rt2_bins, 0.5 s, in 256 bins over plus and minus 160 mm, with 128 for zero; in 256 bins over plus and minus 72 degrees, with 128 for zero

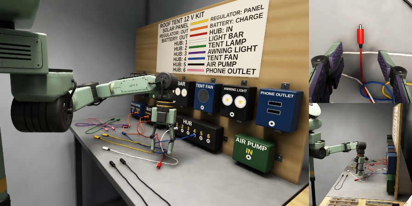R 598 -17 70, -9 -8 -99, -62 79 0, 54. Base. Camera 176 -541 350, 58 80 -16, 81 -58 5

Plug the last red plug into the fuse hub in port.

0 124 125 124 128 128 128 204 128 128 128
